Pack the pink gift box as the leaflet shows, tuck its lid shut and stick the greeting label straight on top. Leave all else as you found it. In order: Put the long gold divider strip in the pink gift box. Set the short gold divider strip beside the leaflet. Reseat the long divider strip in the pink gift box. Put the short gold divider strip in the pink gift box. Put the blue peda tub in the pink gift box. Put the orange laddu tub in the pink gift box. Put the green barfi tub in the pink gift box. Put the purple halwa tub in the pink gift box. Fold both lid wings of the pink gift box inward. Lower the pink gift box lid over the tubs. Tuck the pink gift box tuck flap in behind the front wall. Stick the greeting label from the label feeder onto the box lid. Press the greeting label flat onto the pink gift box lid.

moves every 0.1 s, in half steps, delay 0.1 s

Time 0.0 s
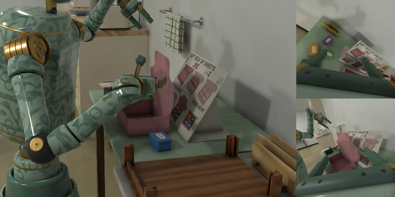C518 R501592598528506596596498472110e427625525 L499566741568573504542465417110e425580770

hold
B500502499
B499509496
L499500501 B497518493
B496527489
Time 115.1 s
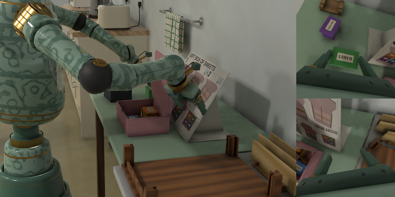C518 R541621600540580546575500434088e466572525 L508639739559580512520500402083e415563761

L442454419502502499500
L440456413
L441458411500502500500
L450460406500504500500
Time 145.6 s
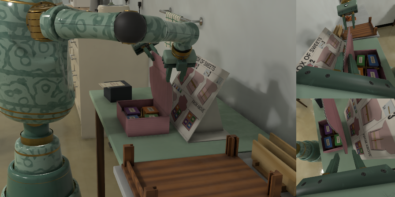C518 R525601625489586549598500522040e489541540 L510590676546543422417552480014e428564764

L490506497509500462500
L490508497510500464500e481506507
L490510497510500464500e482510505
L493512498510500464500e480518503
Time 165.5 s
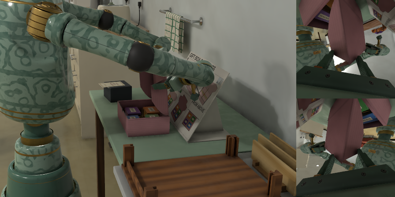C518 R510607643436534569450550429070e493565556 L501606682477534409578450462070e447560752

R452516493508500465500 L456516485509500467500
R454520492509500467500 L456520485509500467500
R454524492509500469500 L457524489507500469500
R456528491507500469497 L458528491507500469497
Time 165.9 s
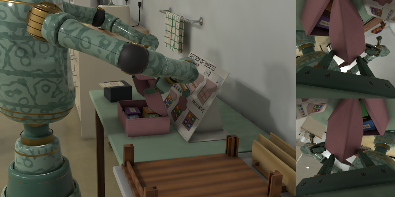C518 R500611641446544572464565433070e488565544 L492610679487544411563435458070e438559760

R460532490507498469500 L458532491507500469500
R463534488508498471490 L460532492508500471489
R465534486507500474490 L464534495507500474500
R468536484506500476488 L464536497506500476489
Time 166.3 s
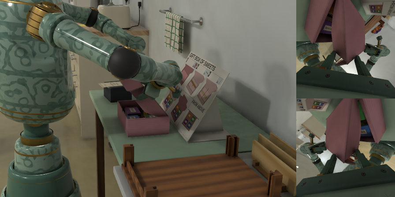C518 R492617639456550574479575437058e482566536 L484616677497551414548425454057e430561765

R469538482504500481500 L462538502504500481500
R472538478503500486500 L464536507503502486500
R476534477503500490500 L471534509503502490500
R481532479502500493500 L475530507503500492500
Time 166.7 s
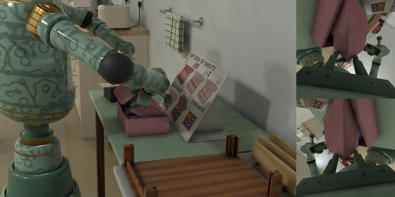C518 R486625635463553576489579440047e477568531 L477624678504553415538421452046e424564767

R489520489500500496500 L486518503
L494506502499500498500
hold
hold
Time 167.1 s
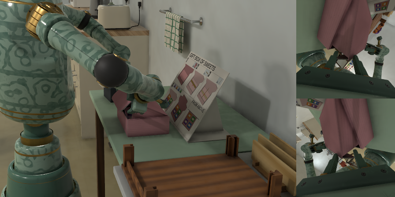C518 R485628633465554577491580440047e476569530 L475627679505554416536420451046e422565767

hold
hold
hold
R511482496 L507482508
R524464491 L518464519
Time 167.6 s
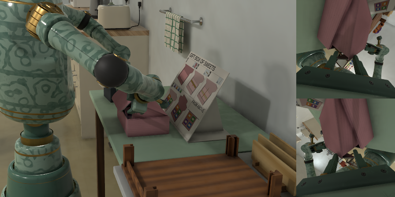C518 R485627633464554576491580440047e476569530 L475626679505554416536420451046e422564768

R532454483 L523454527
R537454479499498498500 L522454534
R543462477499496496500 L506458545501496502500
R548474479495494493500 L490460551500490506500
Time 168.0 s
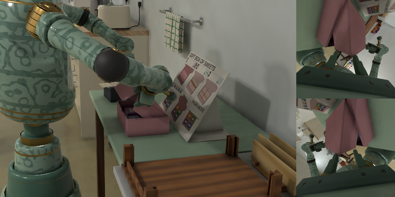C518 R492619629464554576492579440047e476565528 L479618685505554416536420451046e421560769

R560490494488488485500 L471462552501482513500
R572504513484482480460 L460462552500476517500
R573514534481480477460 L454468548502472521500
R571520550480482476464e562484588 L452474538503472520500
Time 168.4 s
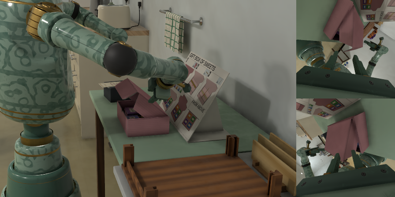C518 R506618629464564568507574433021e482562534 L473610696512555418550425457046e408554774

R562528560479484474500 L455490511507472519500
R556538566478484472500 L461504483507470519500
R548550569480486471500 L474518450505470519500e502496499
R542554572480486471500 L487522428500468517500e532498499
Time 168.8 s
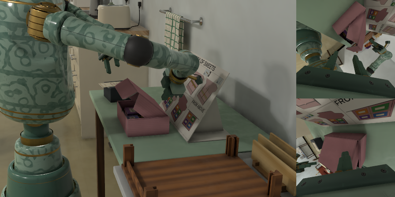C518 R519626644471581551531559425000e495560558 L464610695523561424570436469046e395550776

R528558568480486471500 L500518416495470515500
R515558567483486472500 L509510417488472513500
R502554561488486475500 L519500426484474515500e559532486
R491550555491486476500 L527490436481474518500
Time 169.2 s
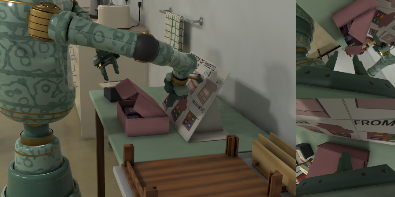C518 R523638657482590539548543424000e498562578 L465612678531558425581442489046e408553774

R484544542494490483500 L534484450482474520500
R479540529496496491500 L536482460484476521500
R480530514 L536480467485476523500
R480516503 L535480474487478522500
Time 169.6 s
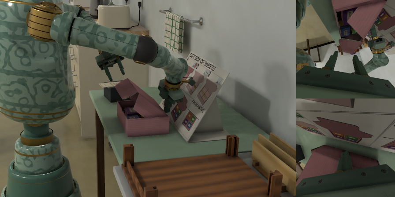C518 R519646664487593535555536424000e497565585 L472608669535554424589456510046e416560771

R485506499 L527482481492482518500
L519488488494486513500
L510494494
R497500499
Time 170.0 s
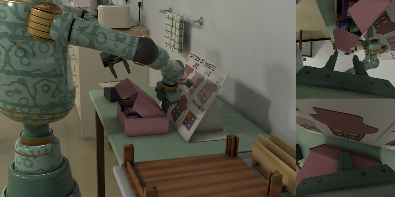C518 R518647664488593535555536424000e497566584 L477606666537554425592465520046e419562769

hold
hold
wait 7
L499516496501500497500
L498532494502498493500e491538493
